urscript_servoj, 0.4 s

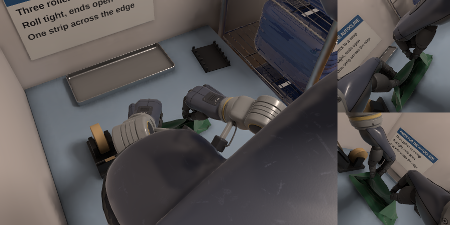R joints -16 -11 -20 118 -19 -47 15, 412 6 959, 39 16 -91, 84 35 42, 0, tips 10 42 125, 17 51 125, 6 46 63, -10 43 56, -22 42 51. L joints -17 -5 9 120 18 -69 -20, 425 92 948, 18 -10 -98, -85 48 -21, 0, tips 18 -43 125, 25 -53 127, 5 -45 124, -10 -43 56, -22 -42 51. Torso joints 660. Base. Camera -54 265 1643, 57 -25 -78, -44 -90 -3
servoj([-0.2735, -0.1985, -0.3538, 2.0638, -0.3262, -0.8157, 0.2679]) # right
rq_move(255) # right
set_thumb([0.010, 0.042, 0.125]) # right
set_index([0.017, 0.051, 0.125]) # right
set_middle([0.006, 0.046, 0.063]) # right
set_ring([-0.010, 0.043, 0.056]) # right
set_little([-0.022, 0.042, 0.051]) # right
servoj([-0.2971, -0.0854, 0.1545, 2.0901, 0.3072, -1.1974, -0.3518]) # left
rq_move(255) # left
set_thumb([0.018, -0.043, 0.125]) # left
set_index([0.025, -0.053, 0.127]) # left
set_middle([0.005, -0.045, 0.124]) # left
set_ring([-0.010, -0.043, 0.056]) # left
set_little([-0.022, -0.042, 0.051]) # left
set_torso([0.660])
set_base([0.000, 0.000, 0.0000])

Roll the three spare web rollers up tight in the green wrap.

servoj([-0.2758, -0.3158, -0.3718, 2.0426, -0.4210, -0.6930, 0.3362]) # right
set_thumb([0.016, 0.058, 0.120]) # right
set_index([0.019, 0.037, 0.120]) # right
set_middle([0.006, 0.045, 0.062]) # right
set_ring([-0.010, 0.044, 0.056]) # right
set_little([-0.021, 0.041, 0.051]) # right
servoj([-0.3056, -0.2071, 0.1355, 2.1003, 0.3110, -1.0817, -0.3542]) # left
set_thumb([0.016, -0.055, 0.121]) # left
set_index([0.022, -0.043, 0.122]) # left
set_middle([0.006, -0.042, 0.122]) # left
set_little([-0.021, -0.042, 0.051]) # left
